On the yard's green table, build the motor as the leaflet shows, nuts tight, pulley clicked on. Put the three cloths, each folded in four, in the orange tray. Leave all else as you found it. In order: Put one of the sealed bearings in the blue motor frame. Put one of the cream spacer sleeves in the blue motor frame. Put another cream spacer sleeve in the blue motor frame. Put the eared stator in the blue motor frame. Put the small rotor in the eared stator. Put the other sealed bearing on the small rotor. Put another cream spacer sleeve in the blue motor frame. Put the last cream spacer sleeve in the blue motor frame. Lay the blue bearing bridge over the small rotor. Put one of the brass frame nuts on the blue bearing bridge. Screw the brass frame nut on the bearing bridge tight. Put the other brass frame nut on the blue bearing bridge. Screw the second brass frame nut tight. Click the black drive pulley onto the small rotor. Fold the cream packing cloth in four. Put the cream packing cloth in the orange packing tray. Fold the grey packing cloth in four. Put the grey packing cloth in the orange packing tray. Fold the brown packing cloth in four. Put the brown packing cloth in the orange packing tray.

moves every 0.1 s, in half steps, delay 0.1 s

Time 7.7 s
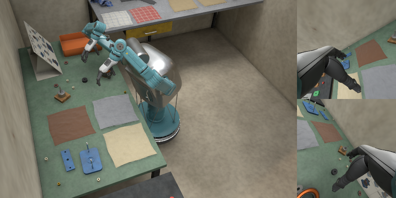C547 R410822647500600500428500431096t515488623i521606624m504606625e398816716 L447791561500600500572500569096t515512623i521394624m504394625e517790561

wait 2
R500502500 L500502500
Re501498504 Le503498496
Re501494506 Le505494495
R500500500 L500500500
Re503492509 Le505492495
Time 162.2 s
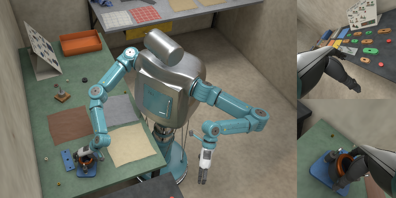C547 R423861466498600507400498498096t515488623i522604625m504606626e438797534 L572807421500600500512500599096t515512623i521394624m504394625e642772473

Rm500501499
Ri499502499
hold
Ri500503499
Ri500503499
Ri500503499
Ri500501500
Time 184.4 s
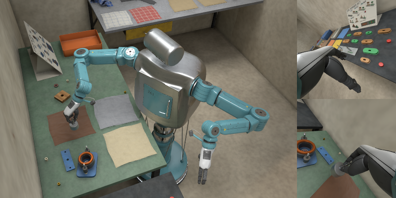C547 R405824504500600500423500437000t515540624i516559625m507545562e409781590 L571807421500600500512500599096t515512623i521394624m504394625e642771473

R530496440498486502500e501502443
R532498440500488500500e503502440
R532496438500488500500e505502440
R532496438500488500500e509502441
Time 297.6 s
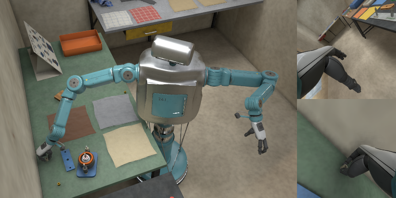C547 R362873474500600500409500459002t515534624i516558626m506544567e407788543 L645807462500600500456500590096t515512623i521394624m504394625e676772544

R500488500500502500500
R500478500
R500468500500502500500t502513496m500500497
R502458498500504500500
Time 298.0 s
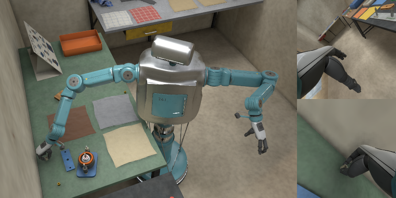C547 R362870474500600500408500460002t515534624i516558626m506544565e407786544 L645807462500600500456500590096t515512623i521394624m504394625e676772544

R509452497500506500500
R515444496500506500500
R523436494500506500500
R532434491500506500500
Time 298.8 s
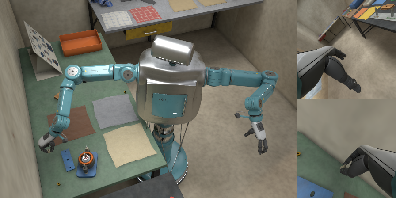C547 R374843471500600500405500470002t516534624i516558626m506544563e405774549 L645807462500600500456500590096t515512623i521394624m504394625e676772544

R553452482500506500500
R560464479500506500500
R565474474500508498500
R567484472500508498500
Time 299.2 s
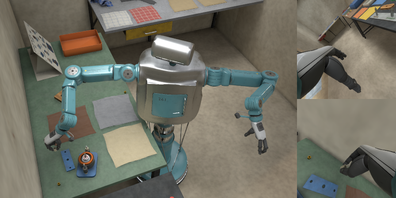C547 R385835467500600500403500474002t516534624i516558626m506544563e405774547 L645807462500600500456500590096t515512623i521394624m504394625e676772544

R569490471500506500500e508536461
R569494471502506500500e511534455
R569494471502508500500
R571496471500508500500
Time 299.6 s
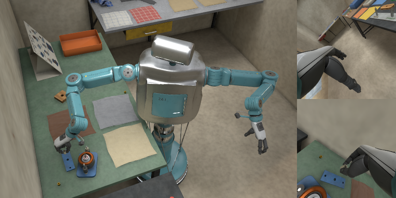C547 R401833460500600500402500480002t516534624i516558626m506544563e407784537 L645807462500600500456500590096t515512623i521394624m504394625e676771544

R569496471500508500500
R565498472500506500500
R560504477500506500500
R549510484
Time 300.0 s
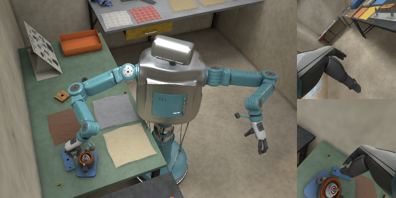C547 R415833455500600500401500485002t516534624i516558626m506544563e412791526 L645807462500600500456500590096t515512623i521394624m504394625e676771544

R539514486500504500500
R530516491500504500500
R521514493
R513510496
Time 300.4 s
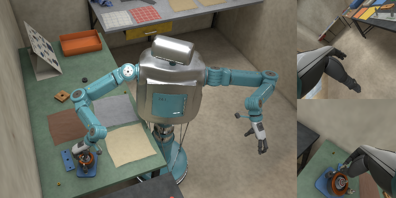C547 R422836452499600500401499487002t516534624i516558626m506544563e416795521 L645807462500600500456500590096t515512623i521394624m504394625e676771544

hold
hold
hold
R502508500
R502516498
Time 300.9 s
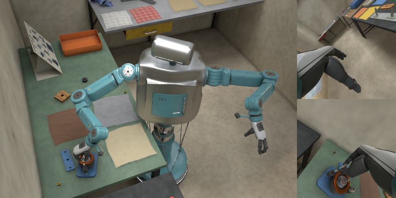C547 R423836452500600500401499487002t516534624i516558626m506544563e416796521 L645807462500600500456500590096t515512623i521394624m504394625e676771544

R503522496
R502524498500502500500
R502526500
R500522500e500500500
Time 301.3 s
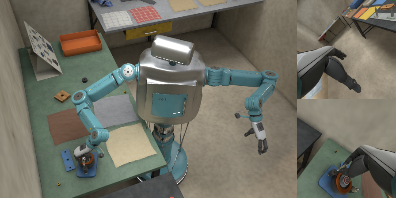C547 R424841452500600500401500488002t516534624i516558626m506544563e417798521 L645807462500600500456500590096t515512623i521394624m504394625e676771544

R500516498
R500510500
R500506500
hold
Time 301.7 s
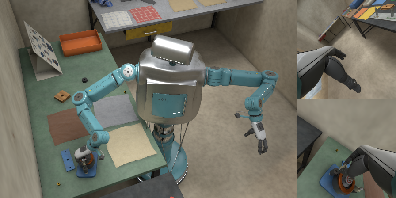C547 R424844452500600500401500488002t516534624i516558626m506544563e417797521 L645807462500600500456500590096t515512623i521394624m504394625e676771544

hold
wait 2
R498502500
hold
R496502501
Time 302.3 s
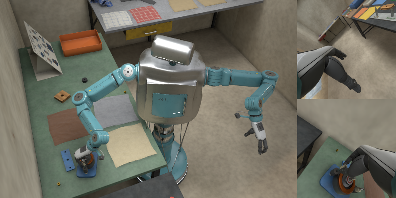C547 R423845452500600500401500488002t516534624i516558626m506544563e417798521 L645807462500600500456500590096t515512623i521394624m504394625e676771544

hold
hold
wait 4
R498502502
hold
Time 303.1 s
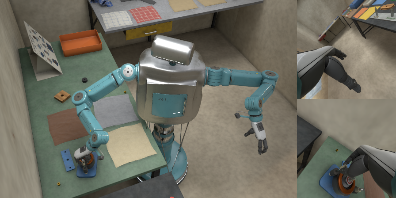C547 R423845452500600500401500488002t516534624i516558626m506544563e417797521 L645807462500600500456500590096t515512623i521394624m504394625e676771544

R500502500
R500504500
R500508500
R500508500
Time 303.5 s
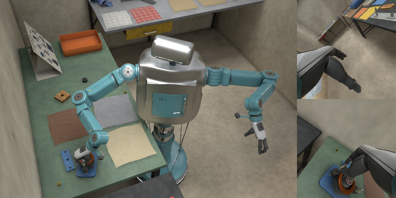C547 R423845452500600500401500488002t516534624i516558626m506544563e417798521 L645807462500600500456500590096t515512623i521394624m504394625e676771544

R500510500
R500512500
R500512500
R500512500
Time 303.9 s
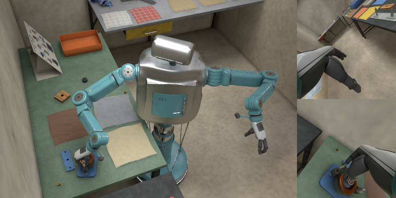C547 R423847452499600500401499488002t516534624i516558626m506544563e417798521 L645807462500600500456500590096t515512623i521394624m504394625e676771544

R500512500
R500512500
R500512500
R500512500
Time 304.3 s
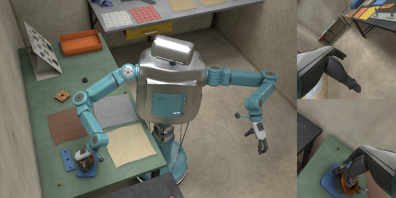C547 R423850452500600500401500488002t516534624i516558626m506544563e417800522 L645807462500600500456500590096t515512623i521394624m504394625e676771544

R500512500
R500512500
R500512500
R500512500
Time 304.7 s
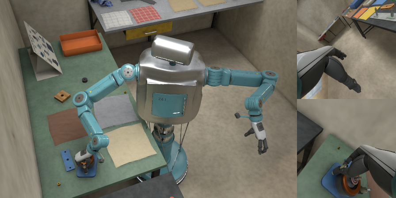C547 R423853452500600500401500488002t516534624i516558626m506544563e418800522 L645807462500600500456500590096t515512623i521394624m504394625e676771544

R500510500
R500508500
R500506500
R500506500
